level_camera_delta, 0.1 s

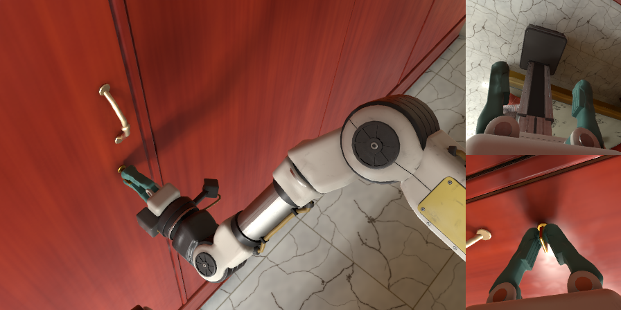R -151 726 411, -73 0 68, -1 100 -2, 3. L -70 621 80, 0 100 0, 56 0 83, 72. Camera 1816, 1 85 53, 100 -1 0

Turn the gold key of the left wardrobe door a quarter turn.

R499499500501499501512 L500500500500500500500
